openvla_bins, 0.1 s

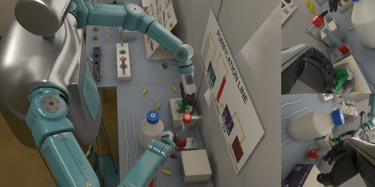R 131 219 1077, 46 57 68, 0 -77 64, 36, tips 15 21 125, 21 72 126, 4 71 125. L 205 29 1281, -1 64 77, -34 -73 60, 25, tips 14 -26 124, 21 -66 125, 4 -66 125. Base. Camera 1146, 1 -64 -77

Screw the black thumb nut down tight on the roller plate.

128 128 128 128 128 128 94 128 128 128 128 128 128 128 128 128 128 128 128 128 112 109 73 128 130 128 128 127 128 128 127 128 128 128 128
